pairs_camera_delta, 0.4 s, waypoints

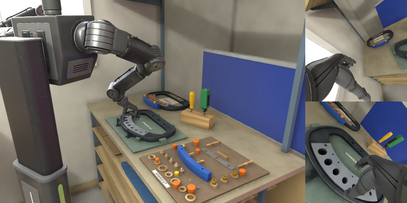R -124 98 1327, -3 96 28, 88 -11 46, 66, tips 13 0 105, 20 79 105, 6 78 106, -8 34 55, -18 33 50. L -520 -348 1382, 3 94 33, -54 30 -79, 81, tips 13 10 103, 18 -89 104, 3 -90 105, -11 -90 102, -24 -88 86. Base. Camera 609, -2 -94 -33

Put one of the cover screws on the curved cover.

R: position x=+61 y=+5 z=-68 rotation rx=+2.1 ry=-2.1 rz=-2.8 grip=-32 thumb thumb_x=+0 thumb_y=+17 thumb_z=+0 index index_x=+0 index_y=-19 index_z=+0 middle middle_x=+0 middle_y=-18 middle_z=-1 little little_x=+0 little_y=+0 little_z=+0 | L: position x=+0 y=+0 z=+0 | base forward=+0 left=+0 turn_left=+0.0
